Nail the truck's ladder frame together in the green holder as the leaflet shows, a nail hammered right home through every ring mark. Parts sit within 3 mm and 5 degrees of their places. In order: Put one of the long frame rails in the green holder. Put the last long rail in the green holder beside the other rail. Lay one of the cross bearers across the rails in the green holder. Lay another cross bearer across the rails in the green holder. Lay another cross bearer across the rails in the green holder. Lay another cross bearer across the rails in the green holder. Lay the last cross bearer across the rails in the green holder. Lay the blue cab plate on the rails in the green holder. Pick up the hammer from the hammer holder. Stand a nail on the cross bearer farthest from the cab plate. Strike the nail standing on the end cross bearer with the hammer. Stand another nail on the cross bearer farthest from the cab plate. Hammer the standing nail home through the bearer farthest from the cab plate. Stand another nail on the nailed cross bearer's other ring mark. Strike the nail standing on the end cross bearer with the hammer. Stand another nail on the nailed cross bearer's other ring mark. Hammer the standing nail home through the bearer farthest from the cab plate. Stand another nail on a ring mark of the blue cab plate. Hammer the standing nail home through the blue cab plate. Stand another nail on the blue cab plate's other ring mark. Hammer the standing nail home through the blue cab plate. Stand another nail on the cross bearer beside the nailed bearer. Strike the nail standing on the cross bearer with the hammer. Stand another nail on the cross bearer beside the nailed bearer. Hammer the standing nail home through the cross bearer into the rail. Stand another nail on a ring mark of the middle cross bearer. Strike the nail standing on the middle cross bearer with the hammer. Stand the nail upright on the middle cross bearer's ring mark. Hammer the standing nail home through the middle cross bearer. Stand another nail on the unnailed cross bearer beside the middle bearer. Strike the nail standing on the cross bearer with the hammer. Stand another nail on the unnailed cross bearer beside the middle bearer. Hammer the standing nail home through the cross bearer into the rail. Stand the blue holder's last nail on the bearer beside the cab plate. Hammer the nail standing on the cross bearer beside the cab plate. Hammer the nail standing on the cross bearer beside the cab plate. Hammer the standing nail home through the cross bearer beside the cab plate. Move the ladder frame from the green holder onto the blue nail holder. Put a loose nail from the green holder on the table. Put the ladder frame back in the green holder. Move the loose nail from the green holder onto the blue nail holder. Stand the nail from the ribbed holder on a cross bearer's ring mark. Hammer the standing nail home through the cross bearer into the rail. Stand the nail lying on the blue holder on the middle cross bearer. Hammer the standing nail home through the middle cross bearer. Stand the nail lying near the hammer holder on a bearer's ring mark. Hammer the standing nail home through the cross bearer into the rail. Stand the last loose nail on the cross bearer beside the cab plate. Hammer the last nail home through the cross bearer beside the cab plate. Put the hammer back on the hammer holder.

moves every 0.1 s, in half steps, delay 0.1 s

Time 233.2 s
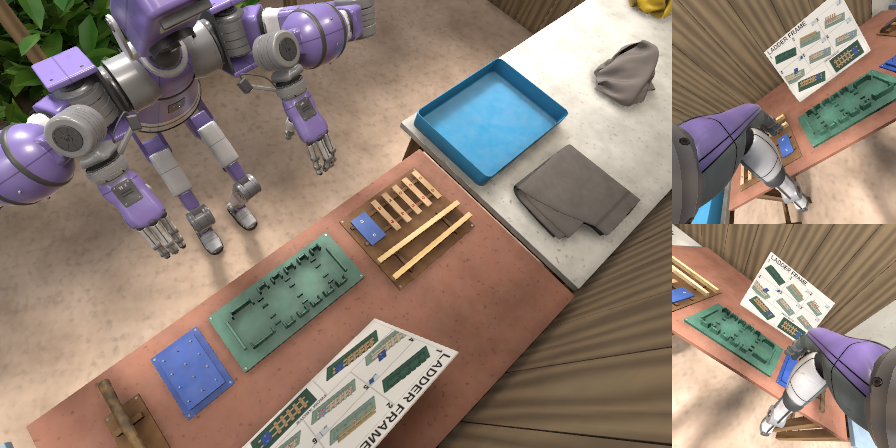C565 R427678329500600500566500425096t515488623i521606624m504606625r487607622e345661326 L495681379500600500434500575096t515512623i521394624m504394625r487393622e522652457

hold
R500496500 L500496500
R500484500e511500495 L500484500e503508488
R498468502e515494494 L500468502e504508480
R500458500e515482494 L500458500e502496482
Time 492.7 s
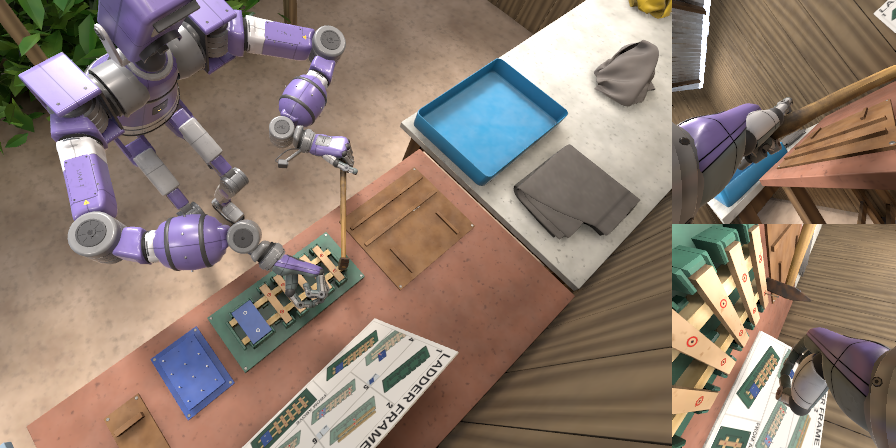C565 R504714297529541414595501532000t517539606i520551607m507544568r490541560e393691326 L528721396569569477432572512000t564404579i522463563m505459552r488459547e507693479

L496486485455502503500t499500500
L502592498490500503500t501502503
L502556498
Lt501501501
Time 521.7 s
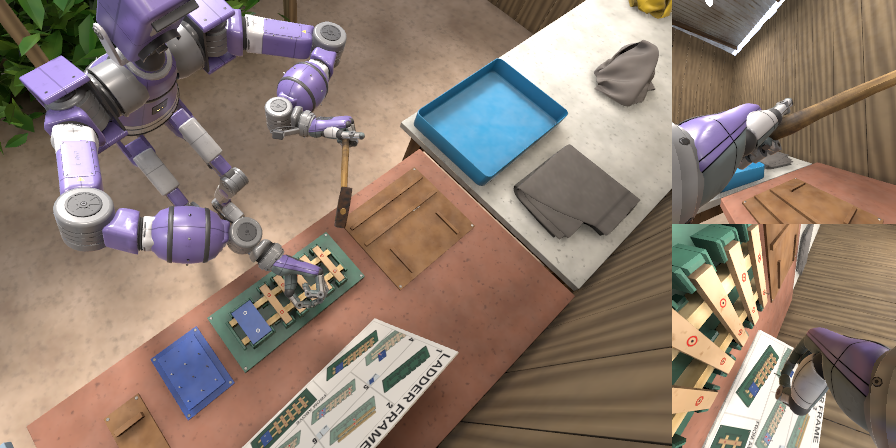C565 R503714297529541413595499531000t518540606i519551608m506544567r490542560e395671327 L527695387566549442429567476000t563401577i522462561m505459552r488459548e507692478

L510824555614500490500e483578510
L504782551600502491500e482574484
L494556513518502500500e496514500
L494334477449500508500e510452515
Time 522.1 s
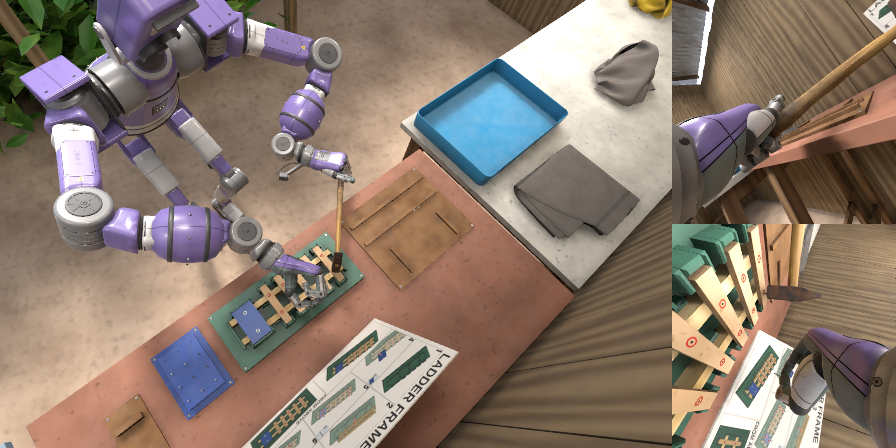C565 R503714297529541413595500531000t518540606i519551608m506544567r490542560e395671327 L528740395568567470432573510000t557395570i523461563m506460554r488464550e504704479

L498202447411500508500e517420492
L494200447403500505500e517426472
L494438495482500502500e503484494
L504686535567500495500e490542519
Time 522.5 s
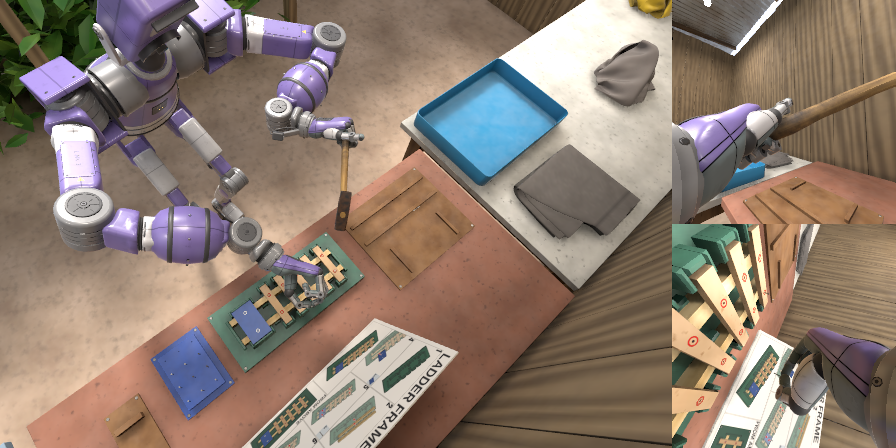C565 R503714297529541413595500531000t518540606i519551608m506544567r490542560e395671327 L527695386566549442430567476000t563401577i522462561m505459552r488459548e507692478

L508826555615500493500e483578510
L502794553604502491500e482578482
L496562514520502498500e496516500
L494356481455500507500e510458517
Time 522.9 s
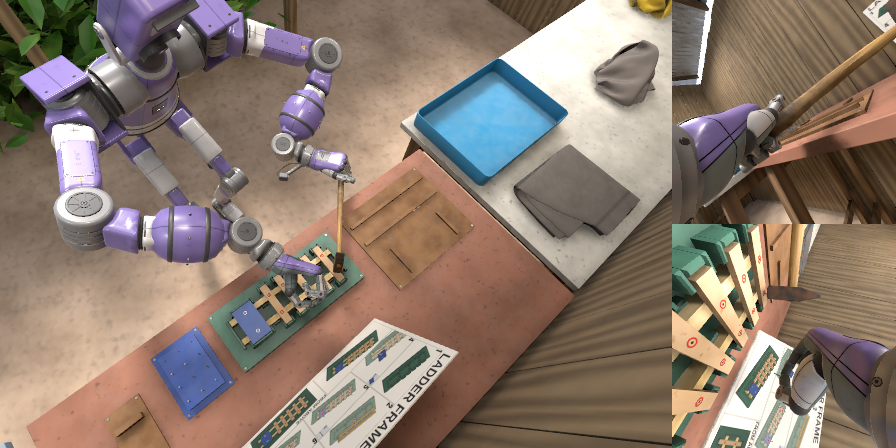C565 R503714297529541413595500531000t518540606i519551608m506544567r490542560e395671327 L528741396568567471432573511000t557395570i523461563m506461554r488464550e504704479

L497336474457500503500e511450507
L497424488484500500500
hold
L502494500
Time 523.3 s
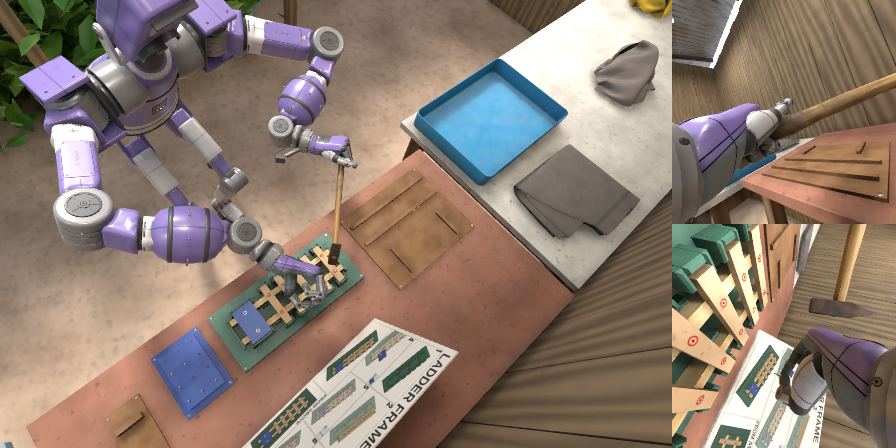C565 R503714297529541413595500531000t518540606i519551608m506544567r490542560e395671327 L528720392567562459431572497000t564403579i522463562m505459552r488459547e506698480

L498474496490500501500
L497358475447500504500e507470491
L496280461417500507500e511452475
L497446492476500501500e502488496
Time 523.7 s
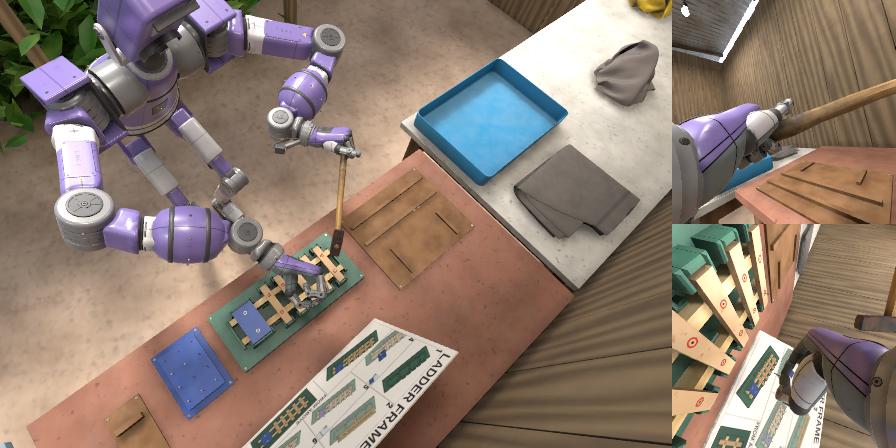C565 R503714297529541413595500531000t518540606i519551608m506544567r490542560e395671327 L527694386566548442430567476000t564403579i522463561m505459552r488459547e507692477

L502694532565500497500e490546519
L508830555614500492500e483582510
L504794553602500491500e482578482
L496554514516500500500e496514498
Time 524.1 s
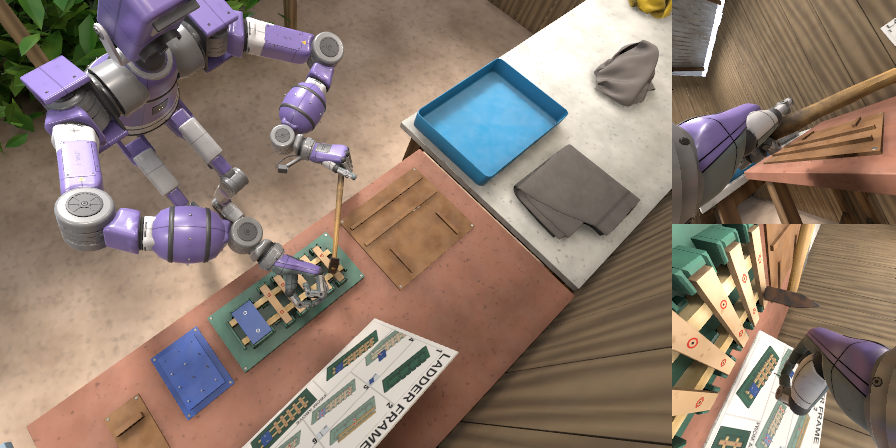C565 R503714297529541413595500531000t518540606i519551608m506544567r490542560e395671327 L529742395569567474434573514000t557394569i523461563m506460555r488464552e505704477

L494332477447500508500e510452517
L498204447411500508500e519422496
L496200447403500505500e517426474
L494442495484500502500e502484496
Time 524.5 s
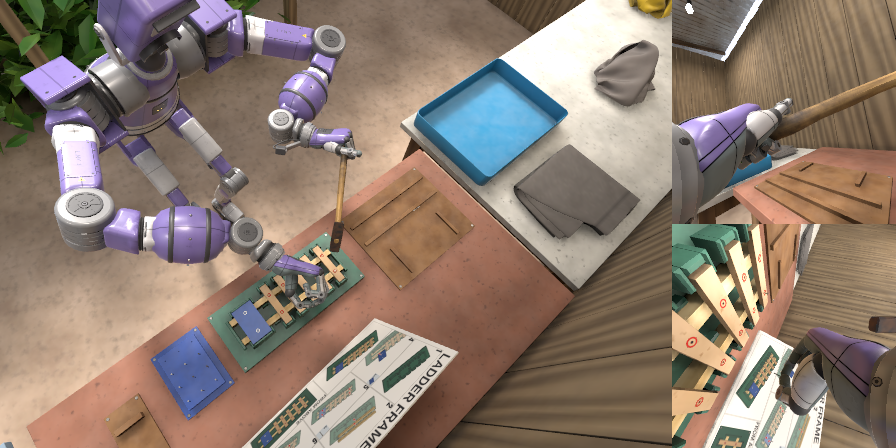C565 R503714297529541413595500531000t518540606i519551608m506544567r490542560e395671327 L527694386566548441429566474000t563402579i522463561m505459552r488459548e507692477

L502688534569500495500e490542517
L508830555615500493500e483582510
L504788551602502491500e482576482
L496554514518502498500e496512500
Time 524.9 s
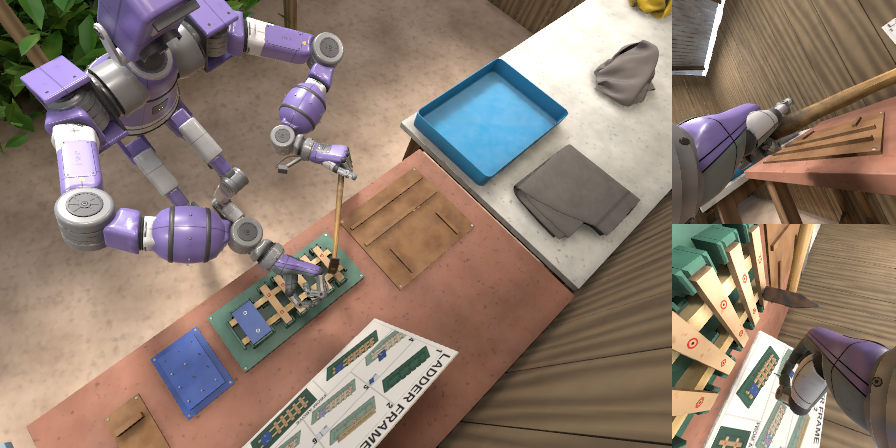C565 R503714297529541413595500531000t518540606i519551608m506544567r490542560e395671327 L529742395569568474433573513000t556394569i523461563m506460555r488463552e504704478

L494332477447500508500e510452515
L498200447409500508500e519420496
L494204449405500506500e517426474
L494442495484500502500e502484496
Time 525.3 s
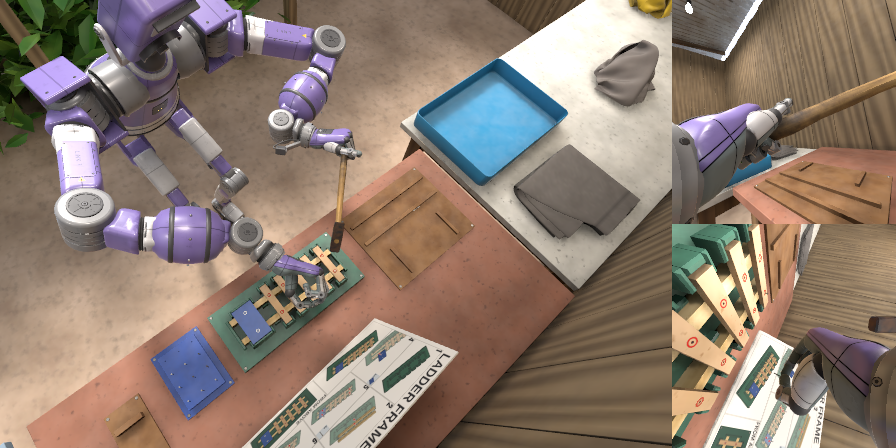C565 R503714297529541413595500531000t518540606i519551608m506544567r490542560e395671327 L527694386566548441429566474000t563403579i522463561m505459552r488459548e507692477

L502690534569500495500e490544519
L508828555615500493500e483580508
L504790551602502491500e482576482
L496556514518502498500e496514500
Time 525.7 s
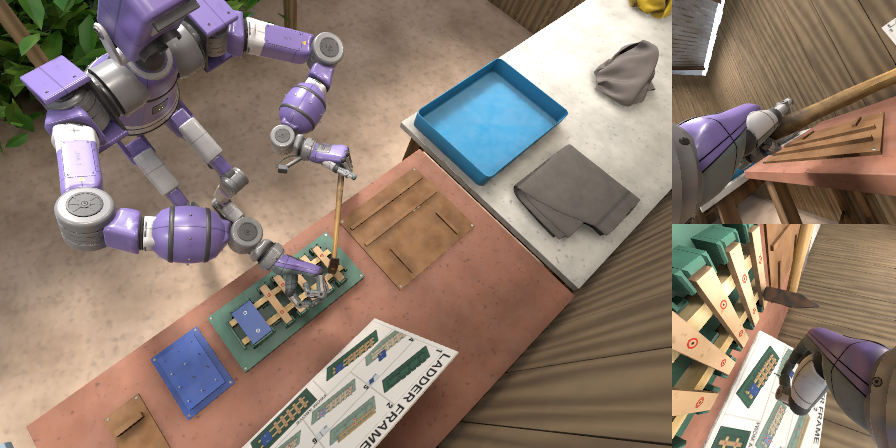C565 R503714297529541413595500531000t518540606i519551608m506544567r490542560e395671327 L528743395569568474433573514000t556394569i523461563m506461555r488464553e504704477

L496330479447498508500e512450517
L499204452411498508500e519422496
L496202449405500506500e515428473
L494444495484500502500e502486496
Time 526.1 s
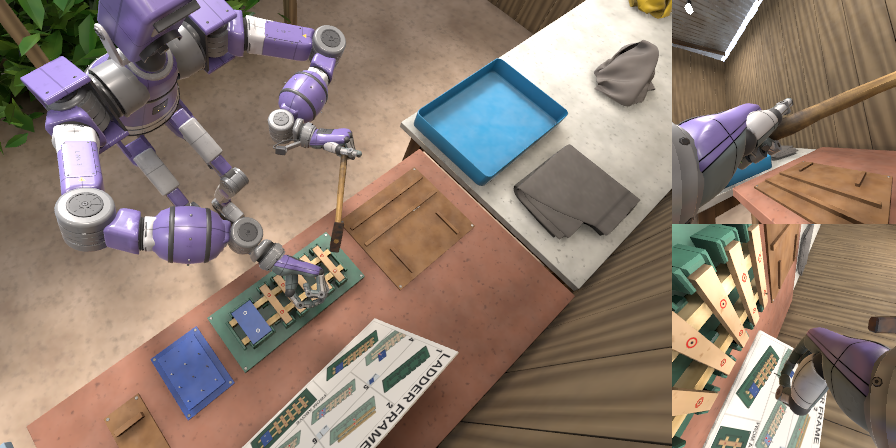C565 R503714297529541413595500531000t518540606i519551608m506544567r490542560e395671327 L527694386566548441429566475000t563402579i522463561m505459552r488459548e507692477

L502690532569500495500e492542519
L508822553614500492500e483578506
L504788553602500491500e482574482
L496558514518500498500e496516500
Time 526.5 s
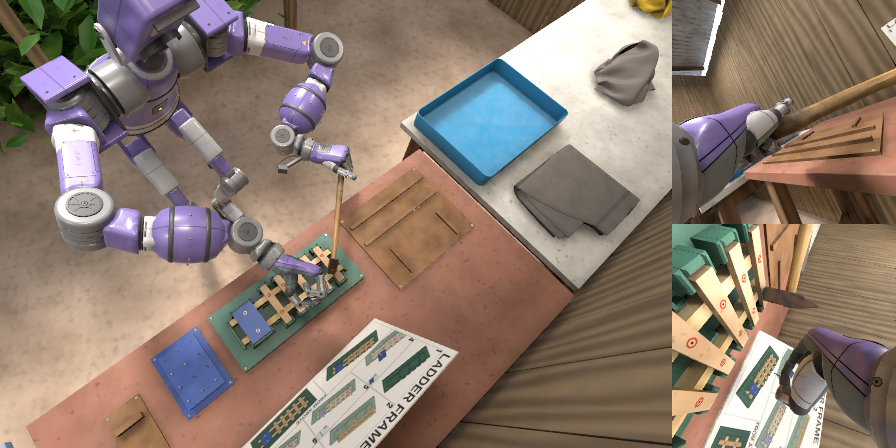C565 R503714297529541413595500531000t518540606i519551608m506544567r490542560e395671327 L528742394569568474433573514000t556394569i523461562m506460555r488463553e504704477

L496334479447498508500e512452517
L499200452408498510500e520418498
L496202449405500508500e517426476
L495434493482500502500e502484496
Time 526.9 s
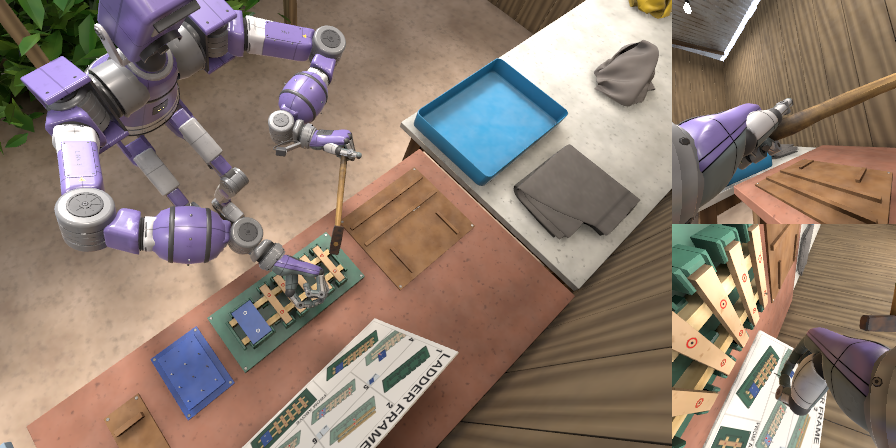C565 R503714297529541413595500531000t518540606i519551608m506544567r490542560e395671327 L527694386565548441429566474000t563403579i522463561m505459552r488459548e507692477

L502692534569500493500e490544519
L508824553614500490500e485576508
L504788551602500491500e482576480
L496558514520500500500e496516500
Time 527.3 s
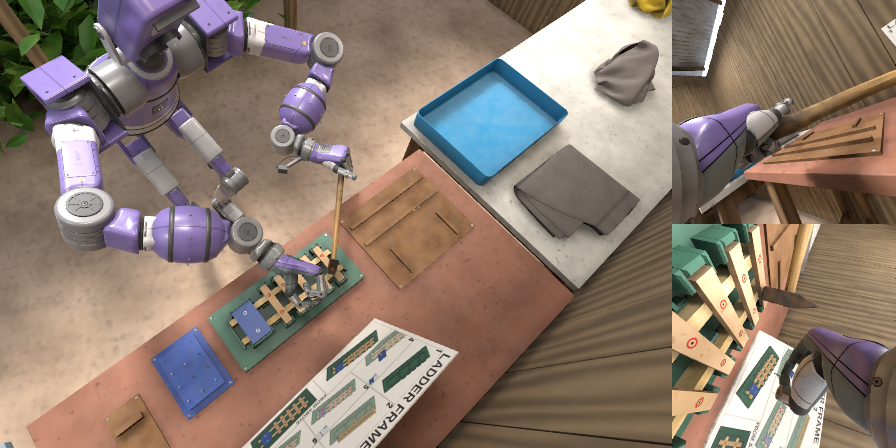C565 R503714297529541413595500531000t518540606i519551608m506544567r490542560e395671327 L529742395569567474434573514000t556394569i523461563m506460555r488463553e504704477

L494334477447500508500e512452519
L497206449409500508500e518420498
L494204449405500506500e517426476
L494438495482500502500e502484496
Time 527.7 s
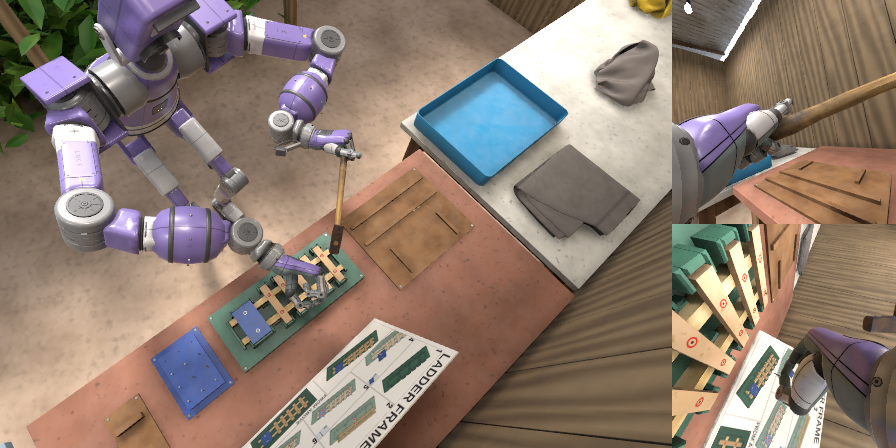C565 R503714297529541413595500531000t518540606i519551608m506544567r490542560e395671327 L527694386566547441429566474000t563403579i522463561m505459552r488459548e507692477

L504694535571500496500e490546519
L510828555615500493500e483580508
L502794553604500491500e482576480
L494556513518500498500e496514498
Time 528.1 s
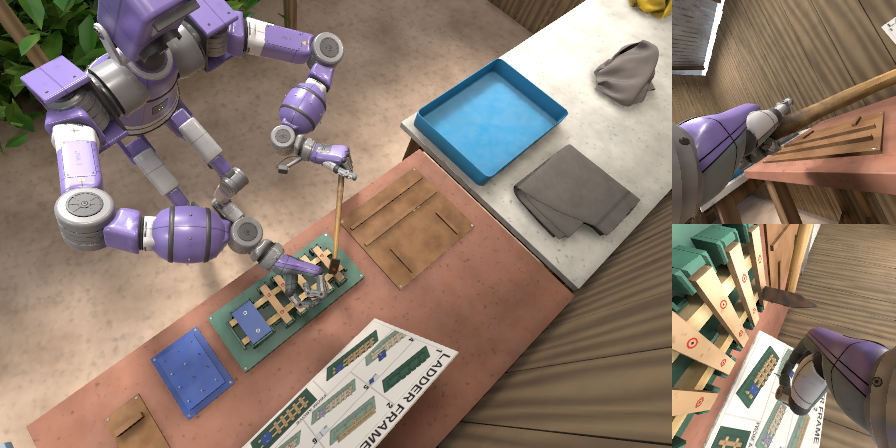C565 R503714297529541413595500531000t518540606i519551608m506544567r490542560e395671327 L529742395569568475433573513000t556394570i523461563m506461555r488464552e504704477

L494356481457502507500e510458521
L499338472457502503500e513450511
L497424488
hold
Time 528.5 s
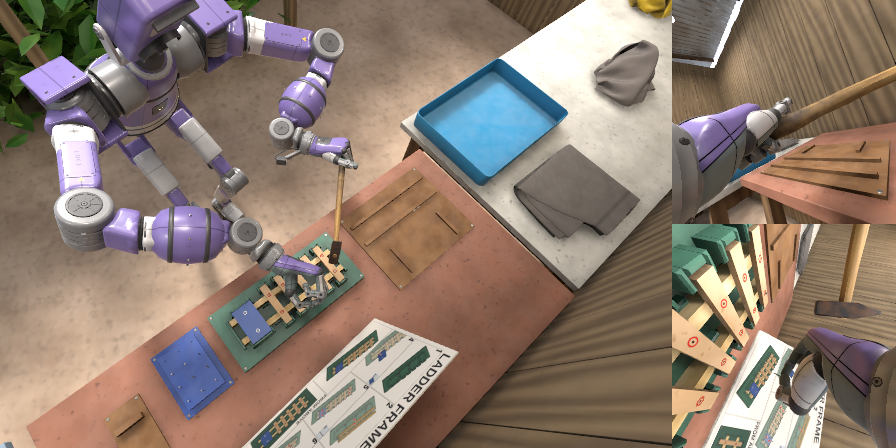C565 R503714297529541413595500531000t518540606i519551608m506544567r490542560e395671327 L528721391567562459431572497000t564403579i522463562m505459552r488459547e506698480

hold
L500498500498500502500
L498498500496500502500
L499422488468500502500
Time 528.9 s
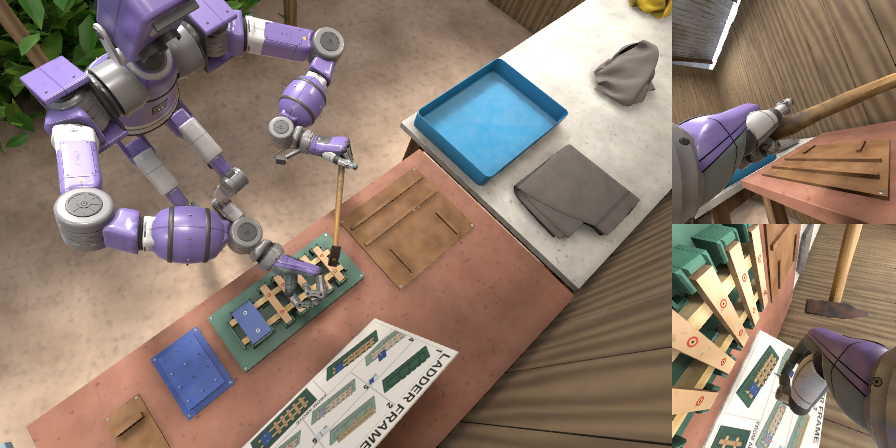C565 R503714297529541413595500531000t518540606i519551608m506544567r490542560e395671327 L528721391567562460431572498000t564403579i522463562m505459552r488459547e506698480

L498292464419500507500e508456479
L497340474437500505500
L498578516524500501500e495516508
L507780547595498494500e486568517
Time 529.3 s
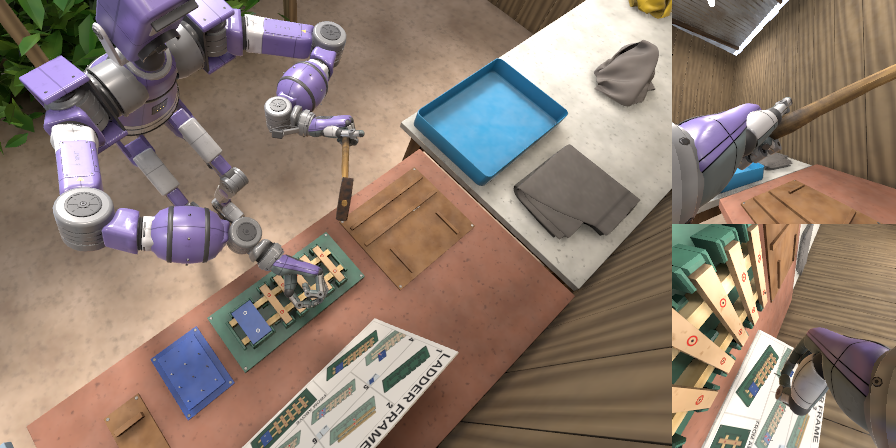C565 R503714297529541413595499531000t518540606i519551608m506544567r490542560e395671327 L527703388566553447430569482000t564402578i522462561m505459552r488459547e507694478

L508838557618500491500e481586488
L498692536567502495500
L493432493477502506500e504478515
L498254462424498510500e517432514
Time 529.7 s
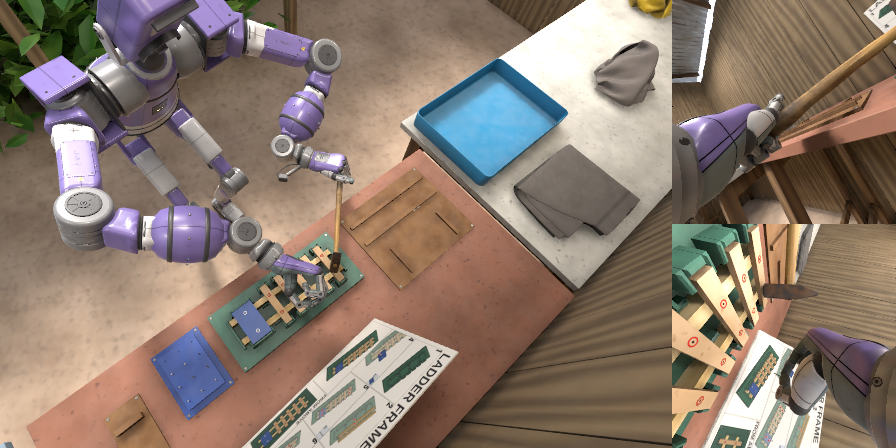C565 R503714297529541413595500531000t518540606i519551608m506544567r490542560e395671327 L528736394567566466431572505000t562399575i522462562m505459552r488460548e505702479

L498176443399498507500e519418478
L493310471439500503500t500501501
L498580518530502497500t501502501e494518513
L507776547597500493500e486566519
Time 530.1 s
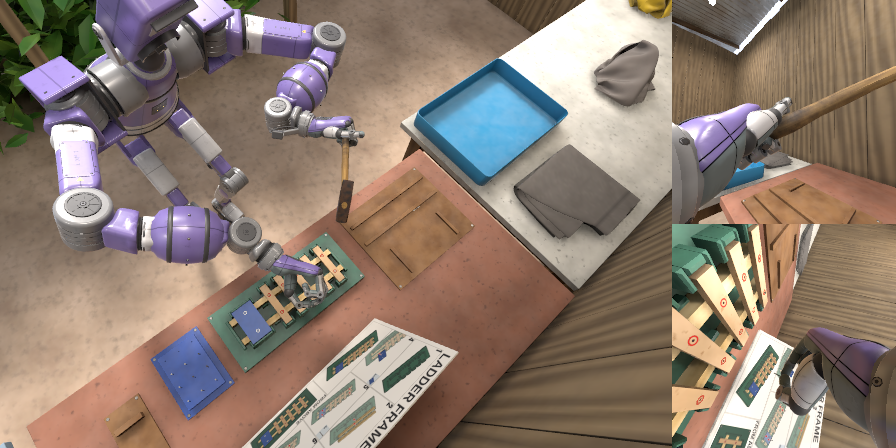C565 R503714297529541413595500531000t518540606i519551608m506544567r490542560e395671327 L527703388566553447430569482000t562402578i522462561m505459552r488459548e507694478

L508840559618500491500e481586490
L499678532
L492432495479500506500e505478513
L498256462424500510500e515430512
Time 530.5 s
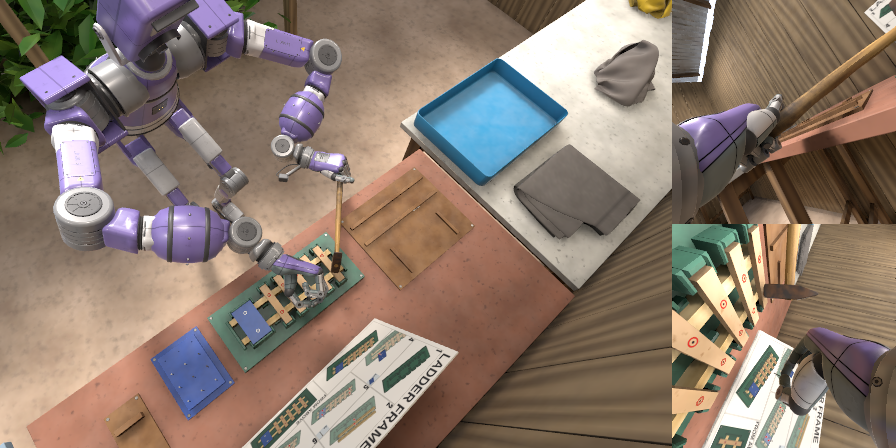C565 R503714297529541413595500531000t518540606i519551608m506544567r490542560e395671327 L528736394567566466431572505000t561399574i522462562m505459553r488460548e505703479

L498174443397500507500e518416482
L493300469435500503500t498500501
L496580518530500497500t501501501e497518512
L507778547597500493500e486566519
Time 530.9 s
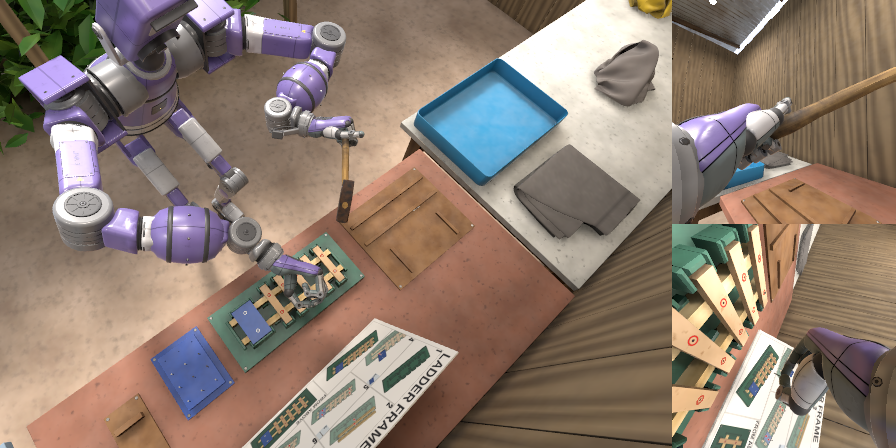C565 R503714297529541413595500531000t518540606i519551608m506544567r490542560e395671327 L527704388566553447430569482000t563402578i522462561m505459552r488459548e507694478

L508834557618500491500e481584490
L498688536567502495500
L493430493477502506500e504480515
L498256464424498510500e517432514
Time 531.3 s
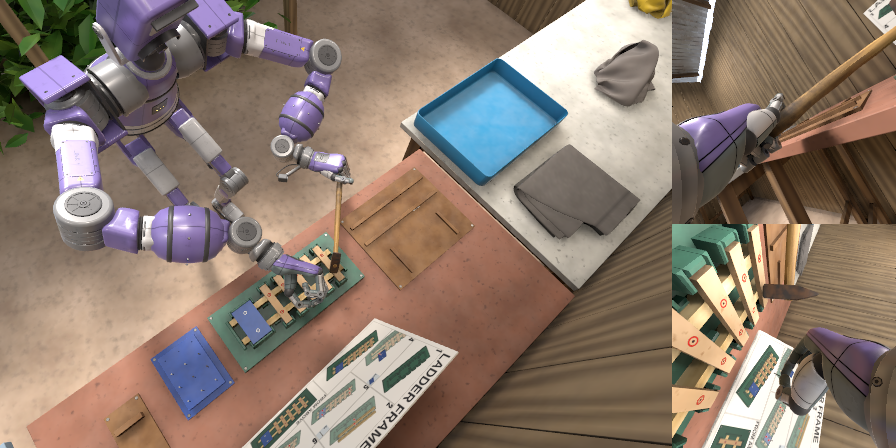C565 R503714297529541413595500531000t518540606i519551608m506544567r490542560e395671327 L528736394567566466431572505000t562399574i522461562m505459553r488460548e505703479

L498174443396498509500e520416482
L493302469435500503500t497500501
L498576518528500497500t500501501e497516512
L507778547597500493500t502503503e486566519
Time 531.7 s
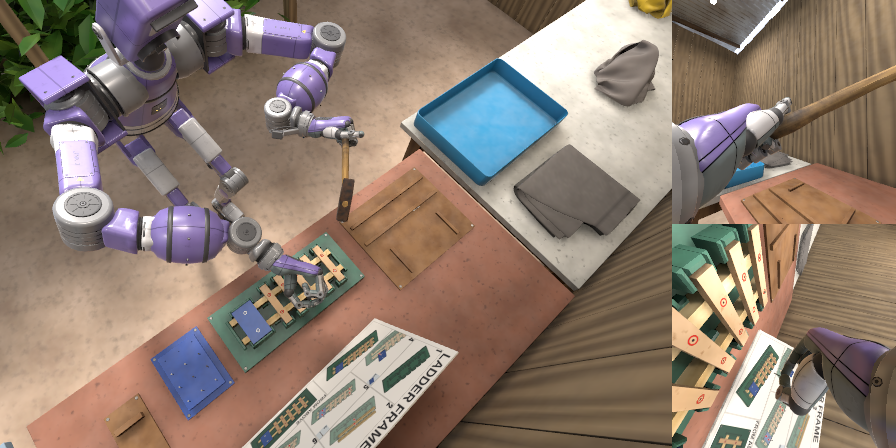C565 R503714297529541413595500531000t518540606i519551608m506544567r490542560e395671327 L527704388566553447430568481000t562402578i522462561m505459552r488459548e507694478

L508836557620500491500e481586490
L498690536567502495500
L494434495479502504500e504480515
L498256466424500510500e515432514
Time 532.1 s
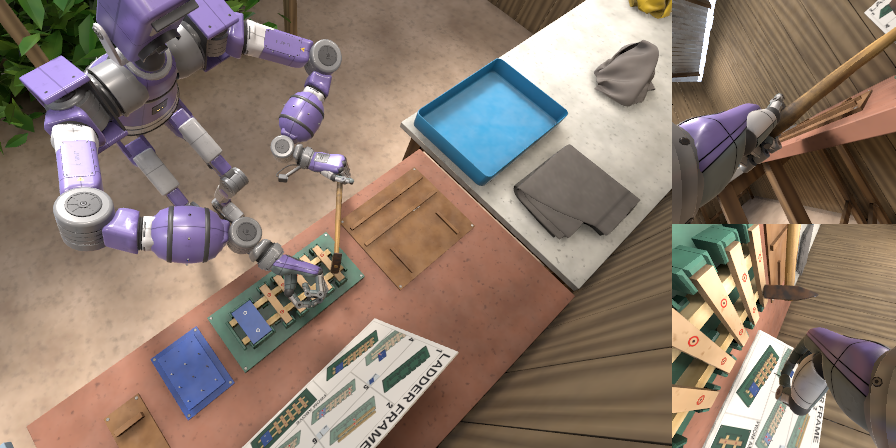C565 R503714297529541413595500531000t518540606i519551608m506544567r490542560e395671327 L528736394567566466431573504000t562400574i522462562m505459553r488460548e505703479

L496178445398500509500e518416482
L493304469437500503500t498499500
L498584518530500497500t500501501e496518514
L509778547595500492500t501502502e486566519
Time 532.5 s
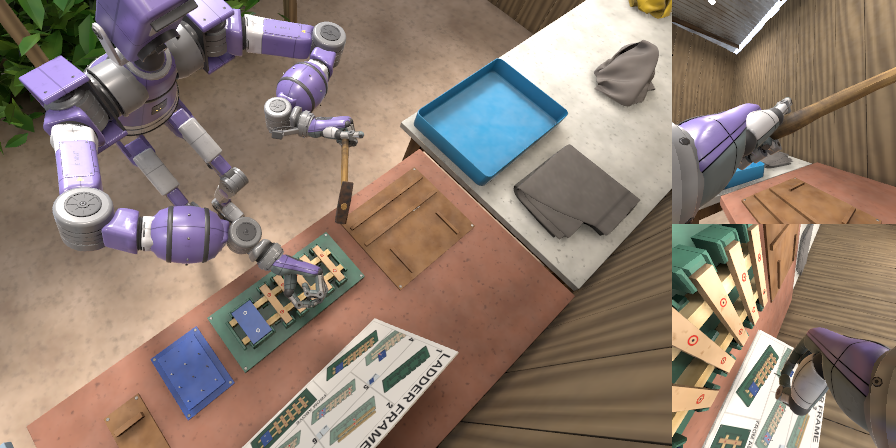C565 R503714297529541413595500531000t518540606i519551608m506544567r490542560e395671327 L527704388566553447430568481000t563402577i522462561m505459552r488459548e507694478

L508838557618500491500e481586490
L499678532563502495500t501501501
L492434495479502504500e503480510
L498256466426498510500e516432516
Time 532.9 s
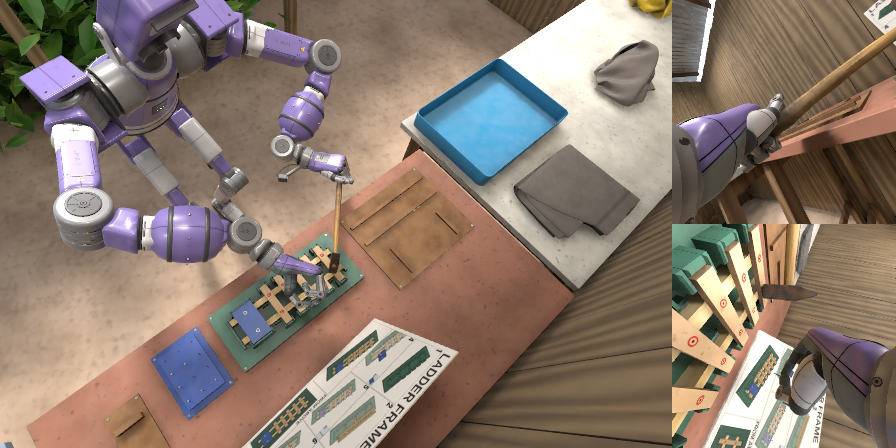C565 R503714297529541413595500531000t518540606i519551608m506544567r490542560e395671327 L528736394567566466431573505000t562399574i522462562m505459553r488460548e505703479

L498176445398500509500e518418484
L493310469437500503500t498500501e510454483
L498582516528500497500t500501501e497518512
L507776545597500493500t502503503e488562517
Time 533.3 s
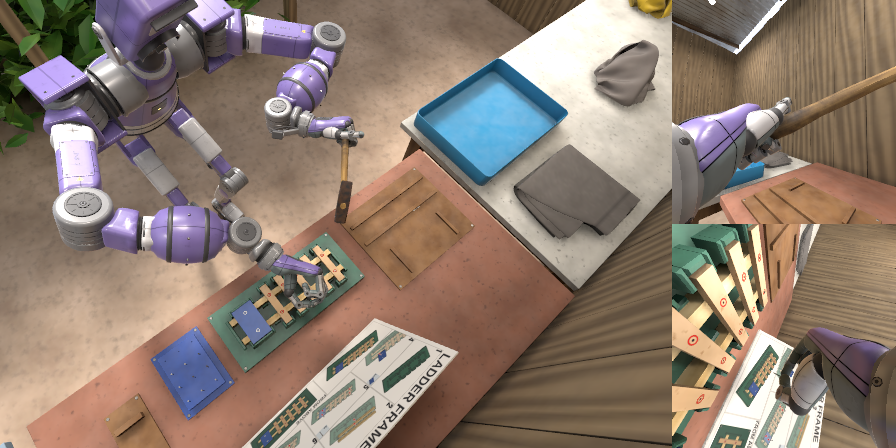C565 R503714297529541413595499531000t518540606i519551608m506544567r490542560e395671327 L527704388566553447430568481000t562402577i522462561m505459552r488459548e507694478

L508838559620500491500e481584488
L498686536565500495500
L492434495479500504500e503484512
L500330480453500507500e512448519
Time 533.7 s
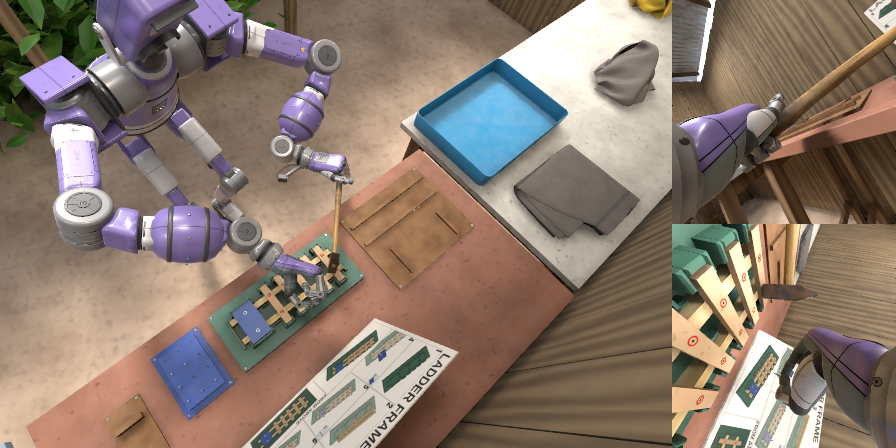C565 R503714297529541413595500531000t518540606i519551608m506544567r490542560e395671327 L528736394567566466431573504000t562400574i522462562m505459553r488460548e505703479

L500382484472500503500
Lt500501501
Lt501501501
L500496500
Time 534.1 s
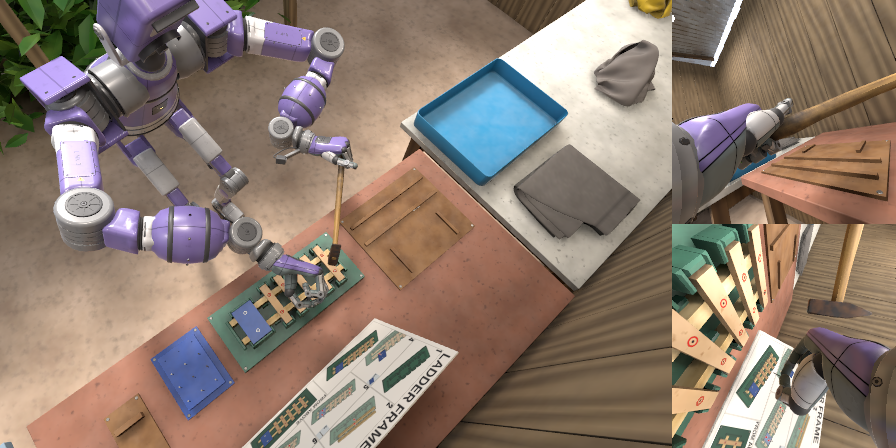C565 R503714297529541413595500531000t518540606i519551608m506544567r490542560e395671327 L528721391567562459431572496000t563403579i522463562m505459552r488459548e506698480

Lt501501501
hold
L498496502
hold
L500496500494500501500
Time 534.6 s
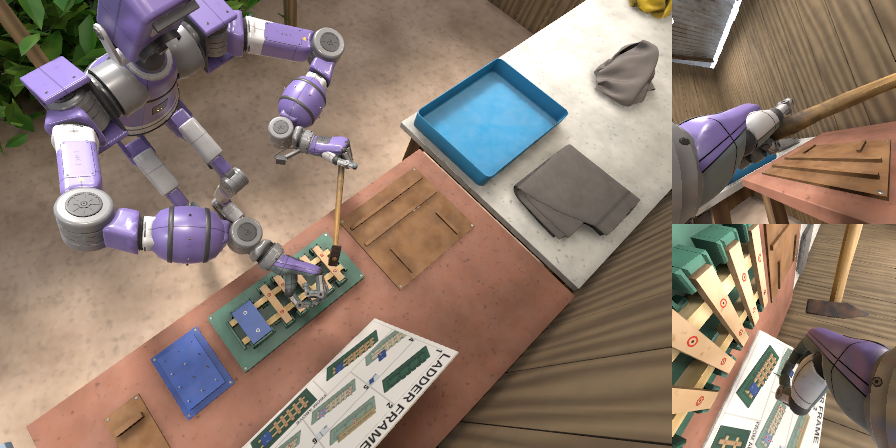C565 R503714297529541413595500531000t518540606i519551608m506544567r490542560e395671327 L527721392567562459431572497000t564403579i522463562m505459552r488459548e506698480

L500498500
hold
R498500502 L500498502496500504500
R488500515e496488500 L500496504498504514500
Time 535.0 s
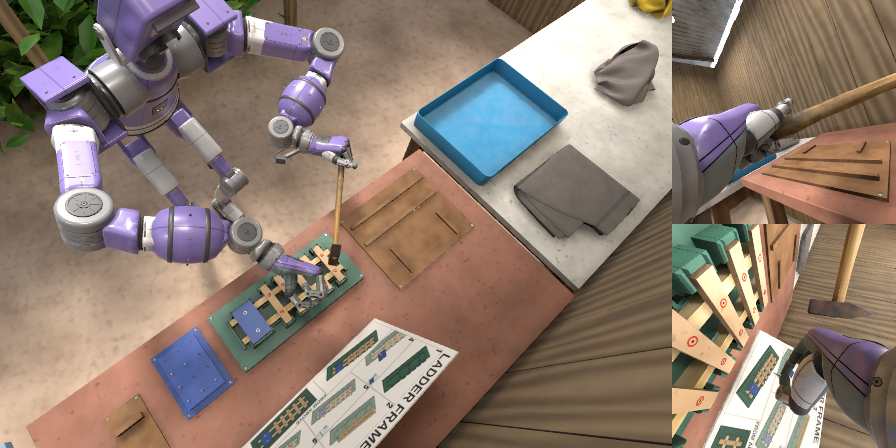C565 R503714297529541413595500531000t518540606i519551608m506544567r490542560e395671327 L528721392567562459431572496000t564403579i522463562m505459552r488459548e506698480

R479500526 L501494506501508526500
R475498529 L503494508504510539500
R477500524 L503494508507512549500
R488500515 L503492508508512553500
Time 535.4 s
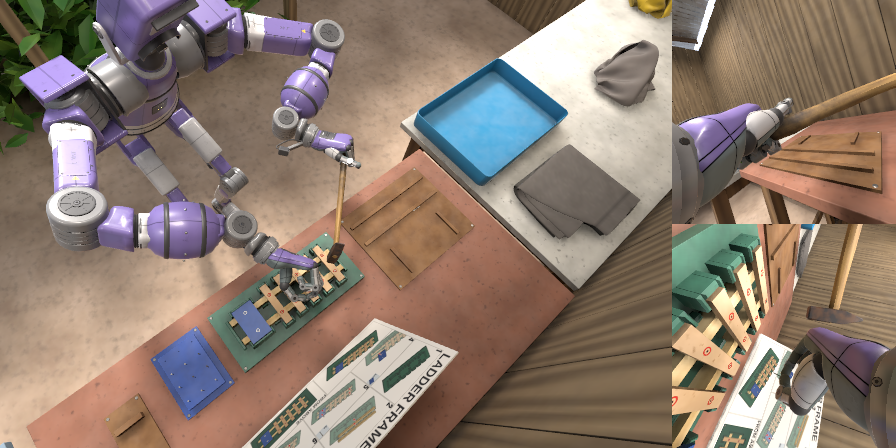C565 R499714302529541413595500531000t518540606i519551608m506544567r490542560e392669326 L527721393549577459417555503000t564403579i522463562m505459552r488459548e506692487

L503492510508514553500
R500500500 L505494511508514553500
L505496511506514555500
L505496509506512553500
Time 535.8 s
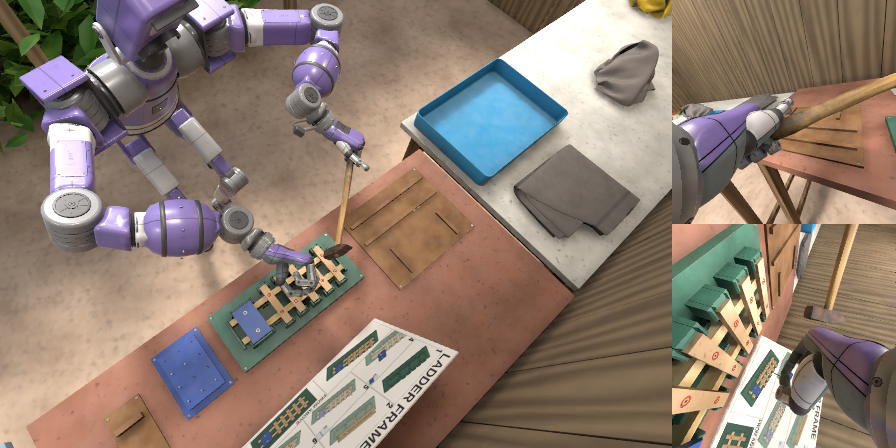C565 R498714303529541413595500531000t518540606i519551608m506544567r490542560e391669326 L527721395512592464403519515000t564403579i522463562m505459552r488459547e505686492

L505496509508512553500e500478500
L503498508506514553500e503482490
L505498509506514553500
L505498509506512553500
